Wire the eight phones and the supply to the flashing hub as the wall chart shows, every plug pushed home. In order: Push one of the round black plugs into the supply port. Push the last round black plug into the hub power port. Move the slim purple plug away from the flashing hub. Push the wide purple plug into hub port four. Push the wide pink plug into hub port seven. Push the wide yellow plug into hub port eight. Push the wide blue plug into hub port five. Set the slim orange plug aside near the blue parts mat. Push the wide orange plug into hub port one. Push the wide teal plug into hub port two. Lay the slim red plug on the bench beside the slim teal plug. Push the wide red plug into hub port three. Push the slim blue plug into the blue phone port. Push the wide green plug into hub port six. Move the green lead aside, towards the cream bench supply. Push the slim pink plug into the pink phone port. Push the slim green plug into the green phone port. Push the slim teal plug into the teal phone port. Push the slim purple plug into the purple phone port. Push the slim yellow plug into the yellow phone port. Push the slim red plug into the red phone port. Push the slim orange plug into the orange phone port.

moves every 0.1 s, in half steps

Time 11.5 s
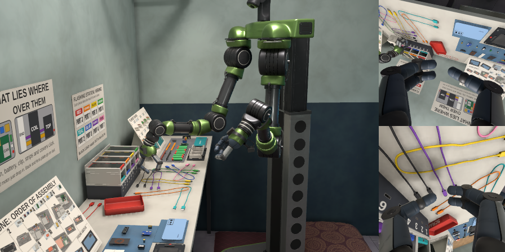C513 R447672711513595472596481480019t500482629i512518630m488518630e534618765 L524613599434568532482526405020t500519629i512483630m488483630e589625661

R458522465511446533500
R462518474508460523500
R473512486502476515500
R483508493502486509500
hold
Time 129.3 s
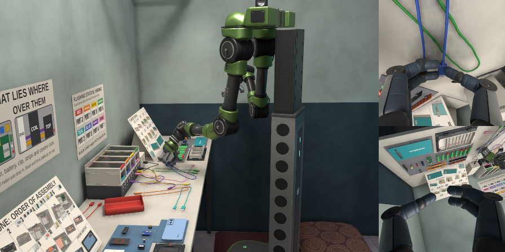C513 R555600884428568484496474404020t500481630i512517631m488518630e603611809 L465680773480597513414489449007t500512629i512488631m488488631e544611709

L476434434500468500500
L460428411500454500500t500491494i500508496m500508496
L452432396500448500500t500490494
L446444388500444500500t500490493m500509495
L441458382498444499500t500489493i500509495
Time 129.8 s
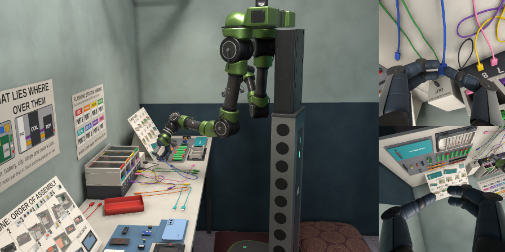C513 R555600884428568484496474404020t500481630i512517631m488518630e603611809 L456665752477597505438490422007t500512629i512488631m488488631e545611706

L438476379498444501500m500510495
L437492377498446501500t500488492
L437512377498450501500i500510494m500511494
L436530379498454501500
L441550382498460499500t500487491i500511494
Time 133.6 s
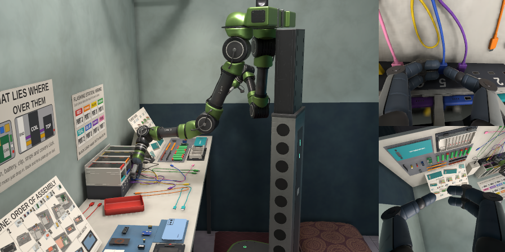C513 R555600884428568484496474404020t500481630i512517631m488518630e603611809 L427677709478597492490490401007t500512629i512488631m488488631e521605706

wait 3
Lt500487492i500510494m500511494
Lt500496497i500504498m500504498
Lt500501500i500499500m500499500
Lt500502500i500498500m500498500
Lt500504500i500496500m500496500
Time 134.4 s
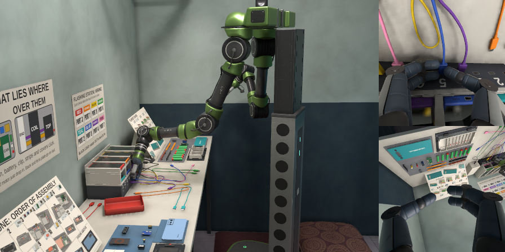C513 R555600884428568484496474404020t500481630i512517631m488518630e603611809 L427677709478597492490490401008t500513629i512487631m488488631e521606706

Lt500505500i500495500m500494500
Lt500507500i500493500m500490500
Lt500506501i500495500m500490501
Lm500491501
hold
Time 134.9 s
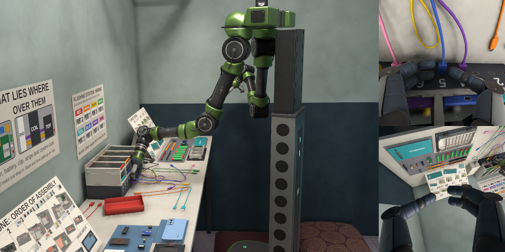C513 R555600884428568484496474404020t500481630i512517631m488518630e603611809 L427677709478597492489490401024t500521629i512480631m488479630e521606706

L500498500
L506488500
L513474500m500498501
L516460501
L521454494t500498500i500502500m500503500
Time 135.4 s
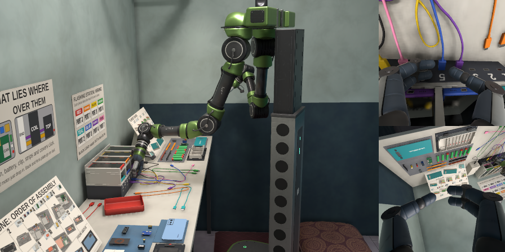C513 R554600884428568484496474404020t500481630i512517631m488518630e603611809 L428672709478597493489490401026t500521630i512480631m488476631e524607705

L534462462499490498500m500505500
L548480423497478495500m500505500
L542502389499462498500t500497499i500502499m500502499
L527520376500452500500t500499500i500501500m500502500
L508530396502456501500t500501500
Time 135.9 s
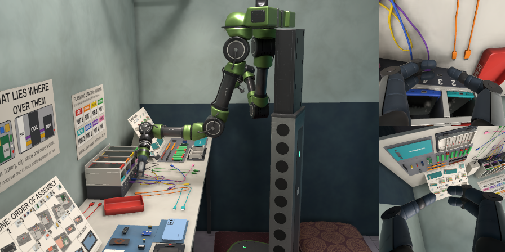C513 R555600884428568484496474404020t500481630i512517631m488518630e603611809 L436670690481597487513490401020t500518629i512482630m488481631e529609700

L499532427502468501500t500501500
L496526459501480502500m500501500
L498518479
L501508490499494502500
L502504494500498500500
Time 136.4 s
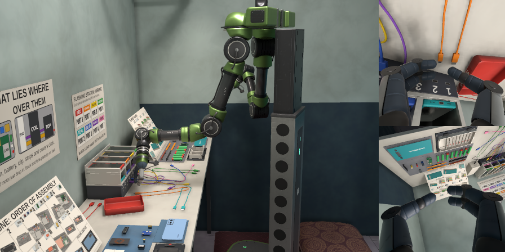C513 R555600884428568484496474404020t500481630i512517631m488518630e603611809 L435674682482597486525491404020t500519629i512482631m488482631e526608698

hold
hold
hold
L501518498
L501534496500502500500
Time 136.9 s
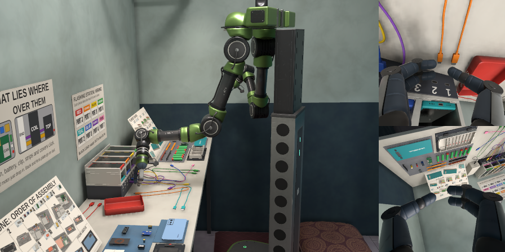C513 R555600884428568484496474404020t500481630i512517631m488518630e603611809 L435676682482597486525491404020t500519629i512482631m488482631e525608698

L499546496
L499546498
L499540498
L501532498
L501522498
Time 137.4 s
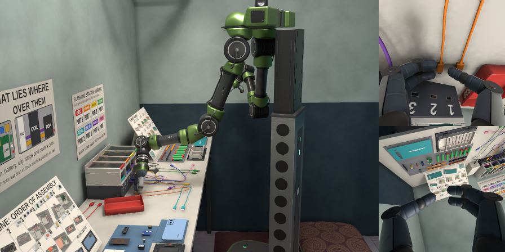C513 R554600884428568484496474404020t500481630i512517631m488518630e603611809 L435684681482597486524491403020t500519629i512482631m488482631e523607698

L502516499
hold
Li500499500
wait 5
L500502500i500498502
L499502502500502500500t500496500i500503501m500505500
Lt500495500i500504501
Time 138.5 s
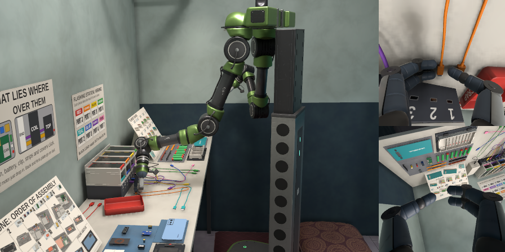C513 R555600884428568484496474404020t500481630i512517631m488518630e603611809 L435686682482597487524491403018t500518629i512483630m488483631e522606698

Li500504501m500505500
Lt500495500i500505500m500505499
Lt500495500i500505500m500505500
Lt500495500i500505500m500505500
Lt500500499i500500501m500501500
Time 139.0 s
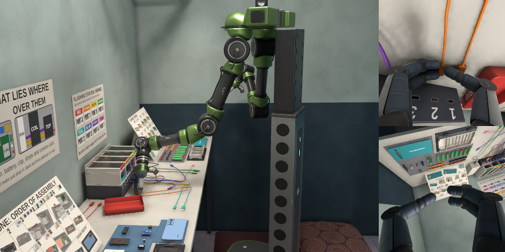C513 R555600884428568484496474404020t500481630i512517631m488518630e603611809 L435685682482597487524491403006t500512630i512489631m488489631e522606698

L501504498t500497498i500502499m500502498
Li500502498
Lt500496498i500503498m500503498
hold
Li500504498m500504498
Lt500496498
Lt500495498i500505498m500505498
L501502498
L502498499t500494497i500506497m500506497
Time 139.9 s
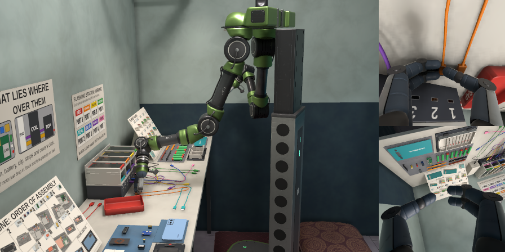C513 R555600884428568484496474404020t500481630i512517631m488518630e603611809 L435685682482597486524491403004t500510628i512489631m488490631e522606698

L502490499
L506478502t500493496
L513464498500498500500i500506497m500507497
L529452473500484500500t500492495i500507496m500507496
L544444442499468502500
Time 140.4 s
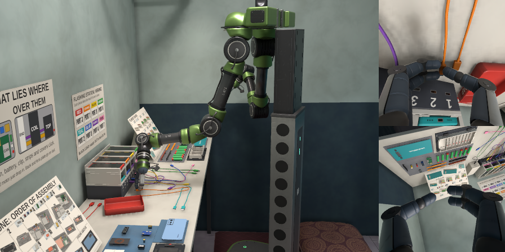C513 R554600884428568484496474404020t500481630i512517631m488518630e603611809 L437679681482597486526491404004t500510628i512490631m488490631e526608698

L558448417499454502500
L564456404501448502500t500491494i500508495m500508495
L569472395502448501500
L570488392501448498500t500490493i500509495m500509495
L569506389499448496500
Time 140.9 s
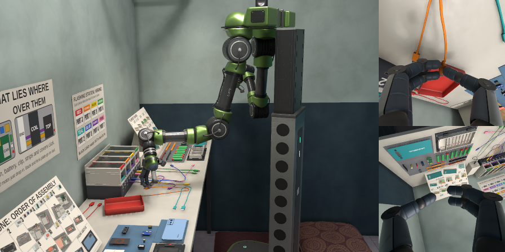C513 R555600884428568484496474404020t500481630i512517631m488518630e603611809 L449671662486597482557493418004t500510628i512490631m488490631e533610693

L565518388499450496500t500489493m500510495
L559528386499452498500t500488492i500510494m500510494
L552536388499454498500
L541536406498462499500
L527534425498474499500t500487491i500511494m500512494
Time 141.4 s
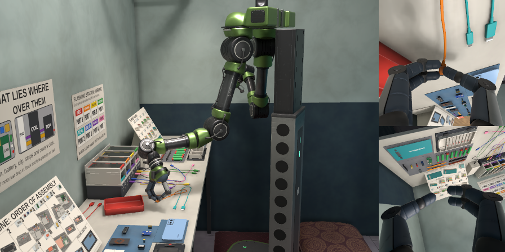C513 R555600884428568484496474404020t500481630i512517631m488518630e603611809 L464676635497598478585491447004t500510628i512490631m488490631e530609686

L507534442498486499500
L488534448t500486490i500512493m500512493
L480532454
L480528461t500485489i500512492m500513492
L486522471
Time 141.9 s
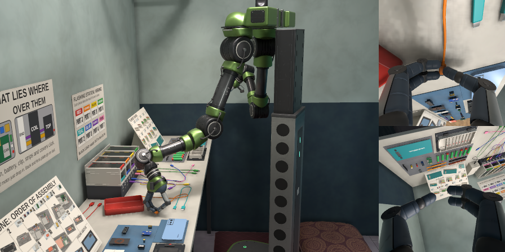C513 R554600884428568484496474404020t500481630i512517631m488518630e603611809 L462684623499597478588490453003t500510628i512490631m488490631e521605679

L491516481499500502500
hold
hold
hold
hold
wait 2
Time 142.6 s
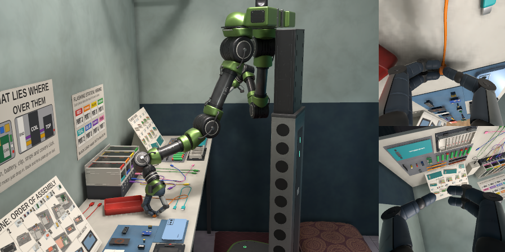C513 R554600884428568484496474404020t500481630i512517631m488518630e603611809 L461685621498597477588491453003t500510628i512490631m488490631e519603677

L502504501
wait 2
Lt500488492i500510495m500510494
Lt500496497i500503498m500504498
Lt500501500i500499500m500499500
Lt500502500i500498500m500498500
Lt500504500i500496500m500496500
Lt500505500i500495500m500495500
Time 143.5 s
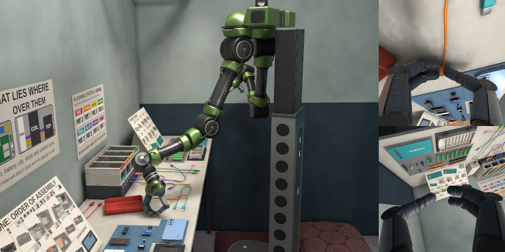C513 R554600884428568484496474404020t500481630i512517631m488518630e603611809 L461685621498597477588491453007t500512628i512488631m488488631e519603677

Lt500508501i500493500m500493500
Li500493500m500495500
Li500494501
Lt500501501i500495501
L501500502
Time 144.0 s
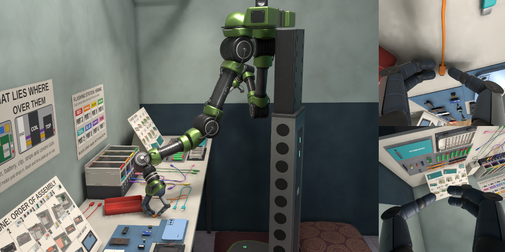C513 R555600884428568484496474404020t500481630i512517631m488518630e603611809 L461685621498597478588491453021t500519629i512481630m488482631e519603677

L502488507
L505472512500502500500t500502500i500497501m500498500
L510450522504514501500i500499500
L510434536505528504500i500501500
L496436563505548504500
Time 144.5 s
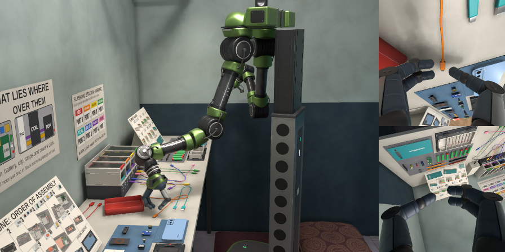C513 R554600884428568484496474404020t500481630i512517631m488518630e603611809 L462678625496598479584492446025t500521630i512478631m488480631e526607681

L476448589503564503500
L456468606501574502500
L446482611499578502500
L440496611498578501500
L438504611496576501500
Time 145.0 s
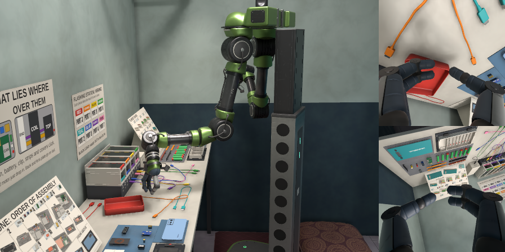C513 R555600884428568484496474404020t500481630i512517631m488518630e603611809 L452670647485598486544494410025t500521630i512480631m488480631e537611691

L436512610496574501500
L441518607496572501500
L453520588498558501500
L467518563498542501500
L481514536499526502500
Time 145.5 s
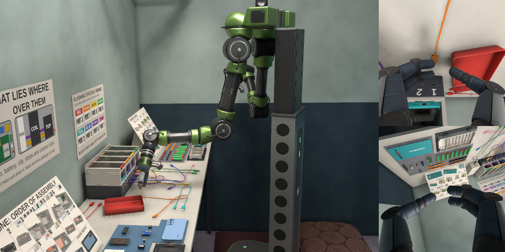C513 R555600884428568484496474404020t500481630i512517631m488518630e603611809 L440673669479597491496490401025t500521630i512480631m488480631e538611695

L490510520499514502500
hold
hold
hold
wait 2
L497518497500512500500t500499499i500501499m500501499
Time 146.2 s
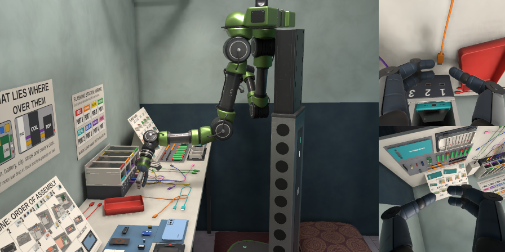C513 R555600884428568484496474404020t500481630i512517631m488518630e603611809 L438674672478597492490490401025t500521630i512480631m488480631e538611695

L495536496500522500500t500496498i500503499m500503499
L495548496500520500500t500499499i500501499m500501499
L497548497t500496499i500503499m500503499
L498540499t500501501i500499500m500500501
L500532500t500499500i500501500m500501500
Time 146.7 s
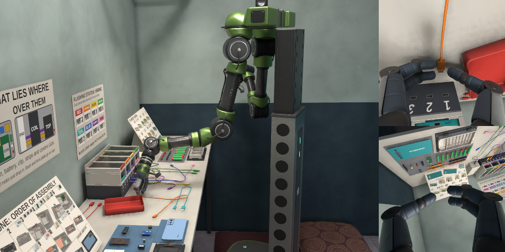C513 R555600884428568484496474404020t500481630i512517631m488518630e603611809 L437683671478597494479490403019t500518628i512482630m488482630e537611695

L502522501t500501501i500500501m500499501
L501514498t500501501
L501508498
hold
L502504499
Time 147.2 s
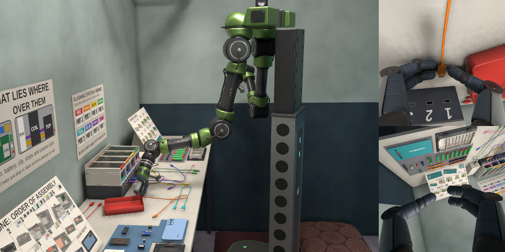C513 R555600884428568484496474404020t500481630i512517631m488518630e603611809 L437685672477597494479489403020t500519629i512482630m488482631e536611695

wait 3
Li500499501
hold
hold
L501504496500496500500
L501502496500494500500t500496501i500503501m500504500
L501502496500494500500t500495500i500504501m500505500
Lt500495500i500505500m500505500
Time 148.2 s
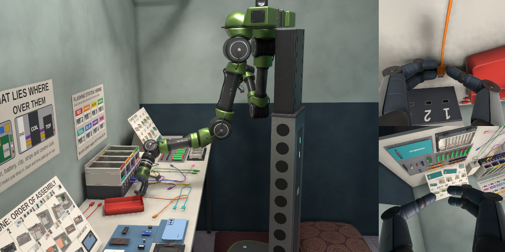C513 R555600884428568484496474404020t500481630i512517631m488518630e603611809 L437685671478597494482489402014t500516630i512485631m488485631e536611695

Lt500494500i500505500m500505500
Lt500495500i500505500m500505500
Lt500498498i500501499m500502499
Lt500497497i500502498m500503498
Lt500495497i500504497m500504497
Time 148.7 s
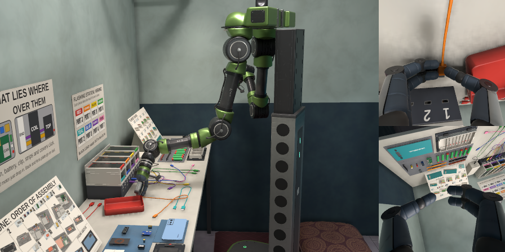C513 R555600884428568484496474404020t500481630i512517631m488518630e603611809 L437685671478597493482489402008t500512628i512487630m488488631e536610695

Li500504499
Li500504499m500504498
hold
Lt500495498i500505498m500505498
hold
L502498499t500494497i500506497m500506497
L504492499
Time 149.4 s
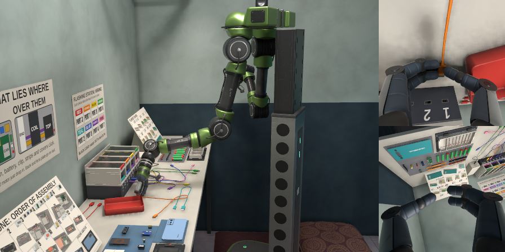C513 R555600884428568484496474404020t500481630i512517631m488518630e603611809 L437685671478597493482489402007t500511629i512487631m488488631e536611695

L507478498t500493496i500507497m500507497
L507464498
L487448500500494500500t500492495
L466444502498488499500t500491495i500507496m500508496
L454468501500488500500t500491494
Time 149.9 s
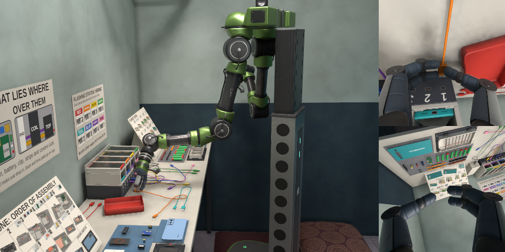C513 R555600884428568484496474404020t500481630i512517631m488518630e603611809 L435676671478597492485489402007t500511629i512488631m488488631e535610695

L461502499t500490494i500508496
L474518496
L487516496502498501500t500489493i500509495m500509495
L494508498
hold
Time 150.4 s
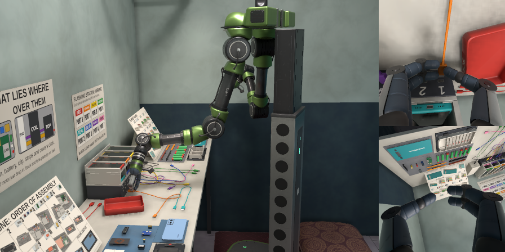C513 R554600884428568484496474404020t500481630i512517631m488518630e603611809 L429677671478597492489490401007t500511629i512488631m488488631e528609695

hold
Lt500488492m500510494
hold
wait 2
L494500498
L488500498
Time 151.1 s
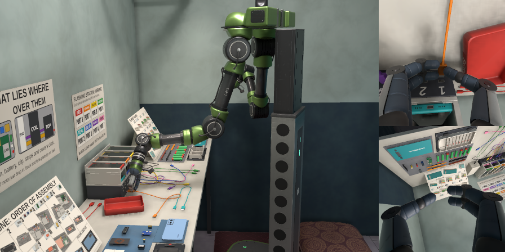C513 R555600884428568484496474404020t500481630i512517631m488518630e603611809 L429677671478597492489490401007t500511629i512488631m488488631e528608695

L484500499
L483500501
L485500500
L489502501
L489500501
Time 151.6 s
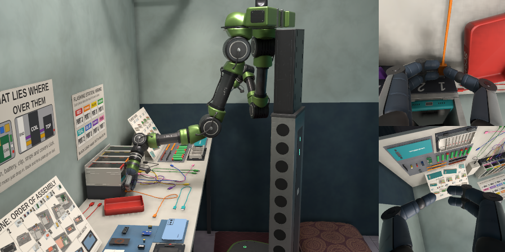C513 R554600884428568484496474404020t500481630i512517631m488518630e603611809 L425677671478597492489490401007t500511629i512488631m488488631e524607695

L489500501
L489498501t500487491i500510494
L487498500t500486490i500512493m500512494
L485500502t500484488i500513492m500513492
L483500501m500514492
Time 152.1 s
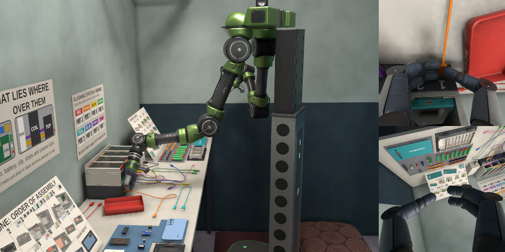C513 R555600884428568484496474404020t500481630i512517631m488518630e603611809 L424677671479597492489490401007t500511629i512488631m488488631e522606695

L480500502
L481500501
hold
hold
hold
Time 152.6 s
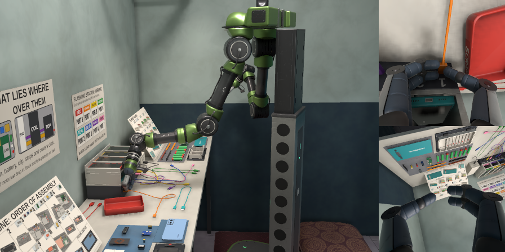C513 R555599884428568484496474404020t500481630i512517631m488518630e603611809 L423677671479597492489490401007t500511629i512488631m488488631e520606695

L487502500
L494502500
L498502499
hold
hold
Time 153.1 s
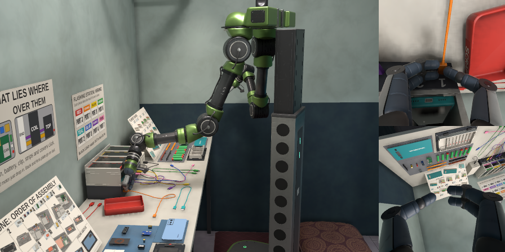C513 R555600884428568484496474404020t500481630i512517631m488518630e603611809 L423677671478597492489490401007t500511629i512488631m488488631e521606695

L498502499
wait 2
Lt500492495i500507496m500508496
Lt500501500i500501500m500501500
Lt500502500i500499500m500499500
Lt500503500i500497500m500497500
L498502499t500504500i500495500m500495500
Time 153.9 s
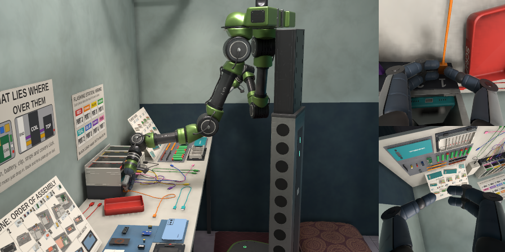C513 R555600884428568484496474404020t500481630i512517631m488518630e603611809 L423677672478597492489490401009t500513629i512487631m488488631e521606695

Lt500507500i500492500m500491500
Li500494500m500490500
Lt500505501m500491500
Li500499500
Lm500496501
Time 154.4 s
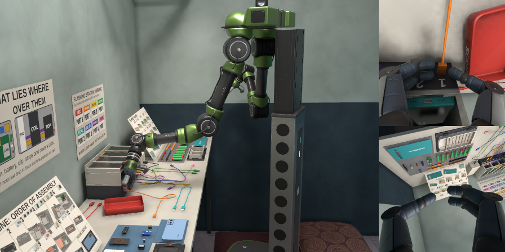C513 R555600884428568484496474404020t500481630i512517631m488518630e603611809 L423677671478597492489490401024t500520629i512480631m488479630e521606695

L504494501
L508480500
L514466502m500499501
L516454501m500501500
L537458488502484501500m500503500
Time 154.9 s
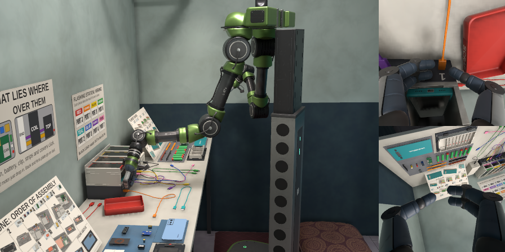C513 R554600884428568484496474404020t500481630i512517631m488518630e603611809 L424672672478597493489490401026t500521629i512480631m488476631e524607695

L566472468504458501500m500503500
L593490448508430500500
L602502437510414501500
L604510433510408501500m500501500
L600518432506406500500
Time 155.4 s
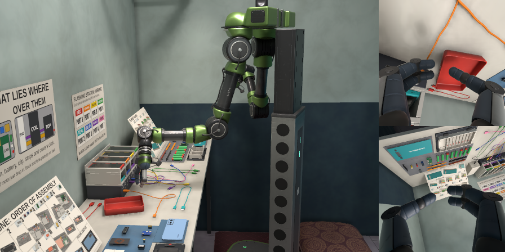C513 R555600884428568484496474404020t500481630i512517631m488518630e603611809 L443668661481598488538496408024t500521629i512480631m488479631e532610693

L593528432505406497500
L583540431504406495500
L570548435502414494500
L550552444500430494500
L533542460499452496500
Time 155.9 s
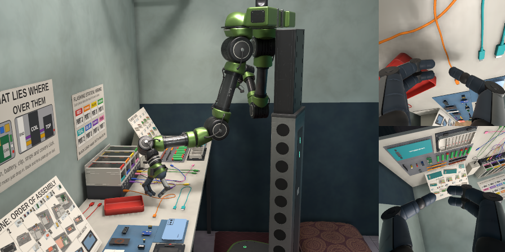C513 R555600884428568484496474404020t500481630i512517631m488518630e603611809 L460677647494598482588497452024t500521629i512480631m488480631e530609688

hold
L507510492
L502502499
hold
hold
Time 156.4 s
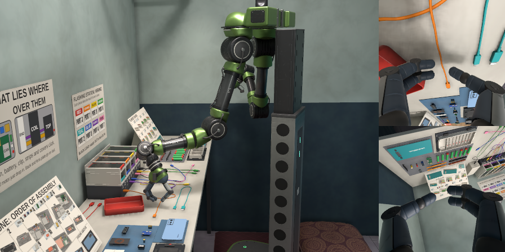C513 R555600884428568484496474404020t500481630i512517631m488518630e603611809 L462680644497598481592496461024t500521629i512480631m488480631e528608687

R502498499 L500498500
R502484499e499482504 L500484500e498482499
R502466499e499464504 L500466500e498464499
R502450501e498450506 L502450499e500450500
R502442499e499446510 L502440499e502448501
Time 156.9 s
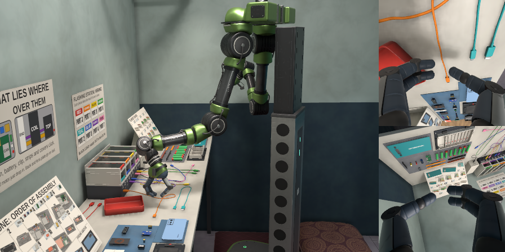C513 R555593884428568484496474404020t500481630i512517631m488518630e603606809 L462673644497598481592496461024t500521629i512480631m488480631e528603687

R502442499e498446512 L502442499e502450501
R502448499e498448508 L502448501e500450500
R502454501e499450504 L502456501e498450499
R502466501e501452496 L502466501e496450499
hold
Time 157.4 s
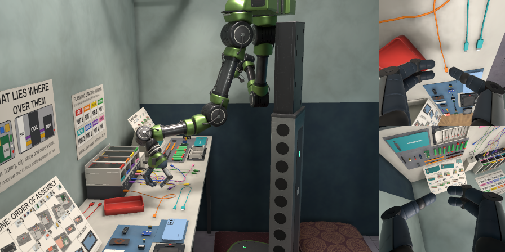C513 R555582884428568484496474404020t500481630i512517631m488518630e603595810 L462662644497598481592495461024t500521629i512480631m488480631e528592687

R502496499
hold
L501500498
hold
hold
L531514495499492498500
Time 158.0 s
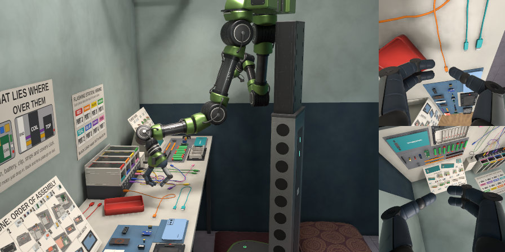C513 R555582884428568484496474404020t500481630i512517631m488518630e603593809 L462662644497598481592495461024t500521629i512480631m488480631e528590687

R502500499 L566530488497484497500
L605546483495474494500
L624552483495470494500
L611548485495470494500
L584538490495476494500
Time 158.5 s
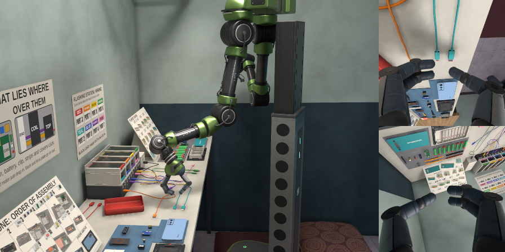C513 R555582884428568484496474404020t500481630i512517631m488518630e603593809 L485671641505598478598491481024t500521629i512480631m488480631e539593688

L550524494497484497500
L528514498
L513508500
hold
hold
hold
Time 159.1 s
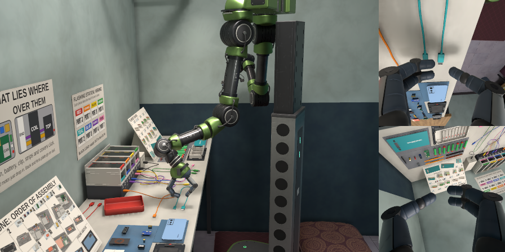C513 R555582884428568484496474404020t500481630i512517631m488518630e603593809 L490674640507597478598490486024t500521629i512480631m488480631e542594689

hold
hold
L504518495
L507536492
L507548492
L504548493
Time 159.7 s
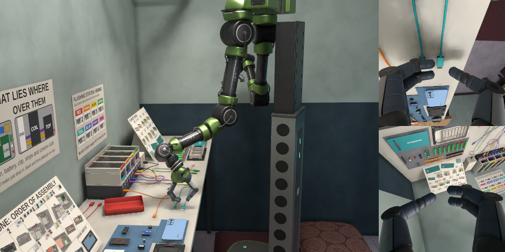C513 R555582884428568484496474404020t500481630i512517631m488518630e603593809 L491680639507597478598490486024t500521629i512480631m488480631e541593688

L503540497
L501532498
L502522501
L502516501
hold
